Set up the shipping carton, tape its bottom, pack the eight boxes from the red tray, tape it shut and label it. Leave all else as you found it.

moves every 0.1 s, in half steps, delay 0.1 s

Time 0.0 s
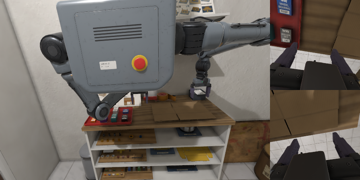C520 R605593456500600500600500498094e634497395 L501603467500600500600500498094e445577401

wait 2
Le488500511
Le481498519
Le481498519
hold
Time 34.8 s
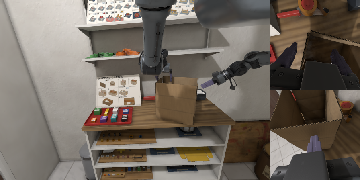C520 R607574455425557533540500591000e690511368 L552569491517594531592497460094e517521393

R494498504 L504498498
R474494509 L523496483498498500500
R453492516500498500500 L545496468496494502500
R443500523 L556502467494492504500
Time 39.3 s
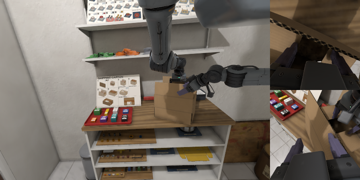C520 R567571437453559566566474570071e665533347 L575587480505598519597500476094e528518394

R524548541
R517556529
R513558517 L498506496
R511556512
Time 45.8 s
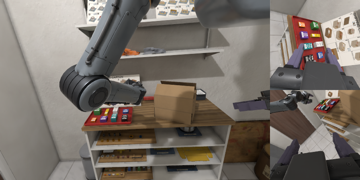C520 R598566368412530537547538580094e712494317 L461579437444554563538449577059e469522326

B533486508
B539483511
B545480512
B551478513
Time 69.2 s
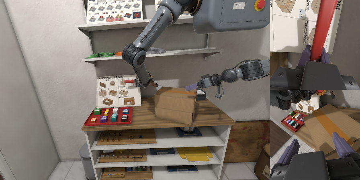C520 R581569438433544560572517568094e701527412 L499582533475535590506408538027e498512412

R505498478 L603552511444490503500e540546538
L609552511442492503500e557556551
L608554507440492503500e569560569
L606552503440492503500e576556586
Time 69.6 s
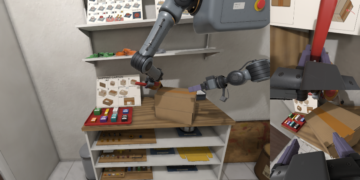C520 R583569433436544563575518564094e698524404 L521594535467568565505433574027e507522421

R498500502 L600550505444492501500e579546592
L575552510456496494500
L541558514467502486500
L511564514475504477500
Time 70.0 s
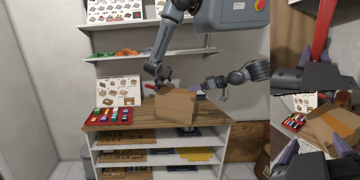C520 R583569433436544563575518564094e698524404 L540606536465587533503466594027e524532439

L497564514481506473500
L493560512483506473500
L494554508483504475500
L498548508483502475500
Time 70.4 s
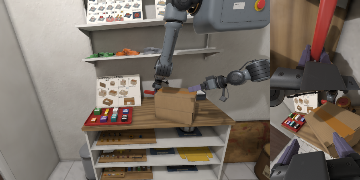C520 R582569433436544563575518564094e698524405 L539621539482597518503482598027e540536443

L500546506481502475500
L500544504481502475500
L502542504481502477534
L502524504489500486500
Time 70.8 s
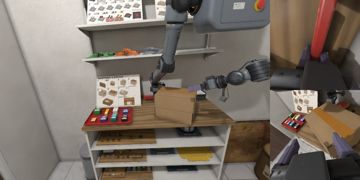C520 R582569433436544563575518564094e698524405 L539632540501600503502497600027e547534457

L502504502498500496500
hold
hold
hold
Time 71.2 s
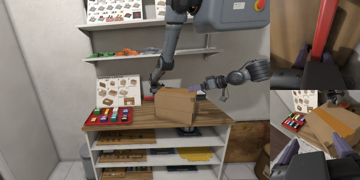C520 R582569433436544563575518564094e698524405 L540633540505600500503500600047e547532463

L498500502
hold
hold
hold
hold
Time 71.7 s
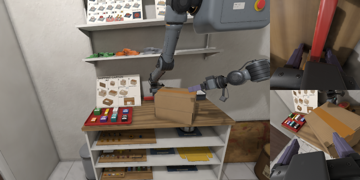C520 R582569433436544563575518564094e698524405 L540633541505600500503500600061e547532464

hold
L500462498
L496426496502500502497
L475424487510502506500e497520430
L455438474519504511500
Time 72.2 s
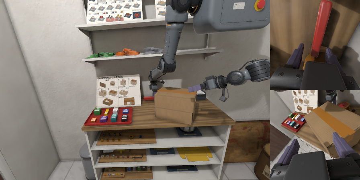C520 R582569433436544563575518564094e698524405 L539623540504600502503498600061e549534458

L432446461527504519500
L422450456531504523491
L418450454535506522500
L416450456535506522496
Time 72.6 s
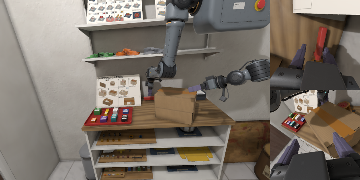C520 R582569433436544563575518564094e698524405 L524611532490597523508478597049e543537436

L418450454535506522500
L424450458533506522500e449466398
L453468474521504515500
L484490493508502506500
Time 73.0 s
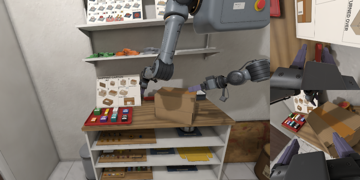C520 R582569432436544563575518564094e698524405 L507600522477586546517457589045e532532412

hold
L498500500
hold
B499501500
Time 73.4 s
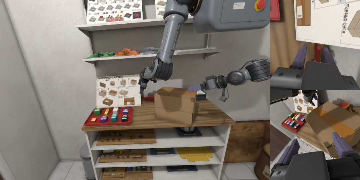C520 R582569433436544563575518564094e698524405 L506600522477585548518456588045e531531409

B496505497
B491512492
B484520486
B477529481
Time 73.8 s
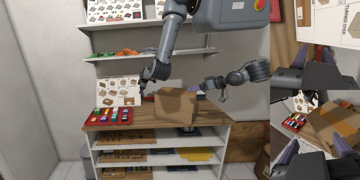C520 R579569430437544564576518563094e696524402 L505600521477585548519456588045e528531408

B472537476
B468542472
B465547469
B463550467
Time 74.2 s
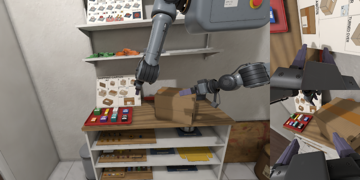C520 R564569419442544569580518557094e679524383 L497600515481585550526456586045e513531401

B462552466
B461553466
B462552467
R500500500 B464549468
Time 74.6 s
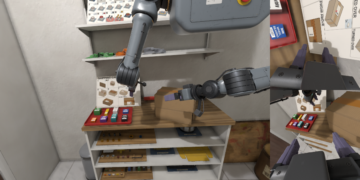C520 R542569405449544574586518548094e653524358 L485600508486585551535456583045e489531393

B467545470
B470539474
L502500500 B475532479
B481525483
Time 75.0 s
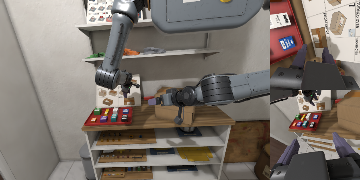C520 R522569396456544578590518540094e628524338 L474600503491585552542456579045e468531388

B487517488
B493509494
hold
hold
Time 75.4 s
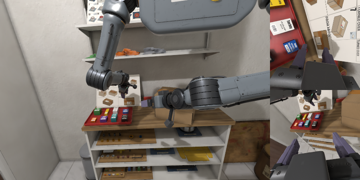C520 R515569393459544580591518537094e617524330 L471600502492585552544456578045e459531387

hold
hold
hold
R500506500 L500506500
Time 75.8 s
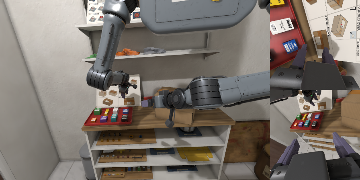C520 R516569393458544580591518538094e617524331 L471600502492585552544456578045e459531387

R500520500e500518500 L500520500e500518500
R500536500e500536500 L500536500e500536500
R500542500e500544500 L500542500e500544500
R500540500e500542500 L500538500e500542500
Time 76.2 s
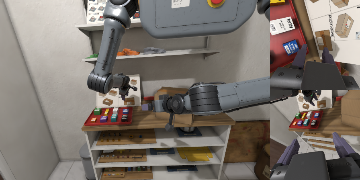C520 R516575393458544580591518538094e617528331 L471606502492585552544456578045e459535387

R500530500e502536498 L500530500e500536498
L500514500
R500502500
hold
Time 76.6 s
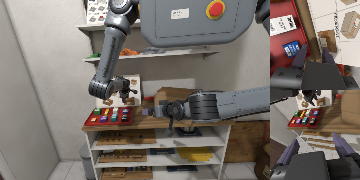C520 R516579393458544580591518538094e617535330 L471611502492585553544456578045e459542387

hold
hold
R554502505506506498500 L512502497516514507500
R609504513512512497500 L524504493531528513500
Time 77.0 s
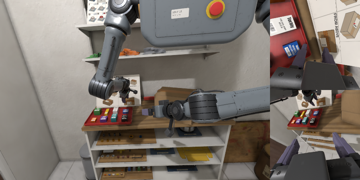C520 R520580394460542581592517536094e620534330 L472611502493582557548453574045e457541386

R631504514514512497500 L533508486535534514500
R629502518514512495500e584482508 L531504488537534516500
R627504518514514495500e579478510 L528500491537532516500
R627504516514514497500e572474509 L531500488537532516500
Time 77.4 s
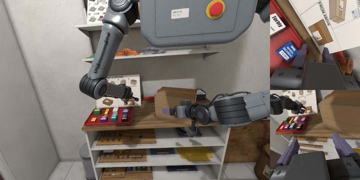C520 R545580396468536588595511530094e635531331 L478612500500566575567444548045e453538381

R629504516514514497500e568470507 L535498488537532516500
R627502516514514495500e562470507 L540496490537532514500
R625502516514514495500 L542492494537532514500
R621504520514514497500e542466498 L546488494537532516500
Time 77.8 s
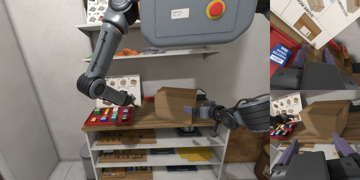C520 R573581399478528594598506521094e651525332 L486611497514543589582444514045e451536379

R613508529516516497500e526472493 L552484496537532516500
R600512539516516495490e510486494 L558482495537532516500
R581516558516516495500e494506498 L560480497537532516500
R568520573518518495477e474520497 L564476497537532516500
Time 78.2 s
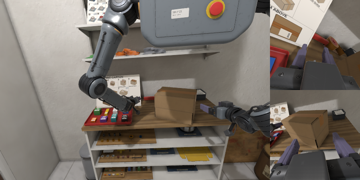C520 R597583407489517598599501511094e657519332 L498607496533520592587456479045e452537382

R550524590520518495500e454540508 L566474499539532518500
R535528600520518495470e441558527 L568472499539530518500
R527532611522520495500e430568543 L570472499537530516500
R522534615522520497486e421572556 L572472497537532516500
